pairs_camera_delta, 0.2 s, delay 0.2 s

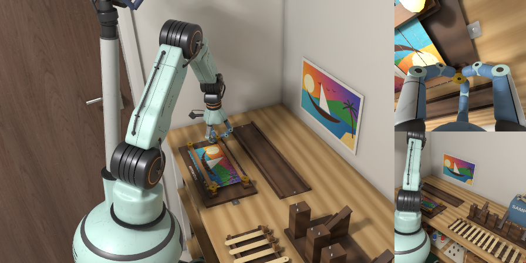R 81 30 1576, 11 84 54, 59 -49 64, 19, tips 0 -18 131, 15 4 130, -10 16 131. Base. Camera 1691, -10 -84 -54

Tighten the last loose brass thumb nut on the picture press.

position x=+1 y=+0 z=-2 rotation rx=+1.9 ry=+13.5 rz=+8.8 grip=-15 thumb thumb_x=+0 thumb_y=+8 thumb_z=-5 index index_x=-13 index_y=+2 index_z=-6 middle middle_x=+3 middle_y=-21 middle_z=-8 | base forward=+0 left=+0 turn_left=+0.0
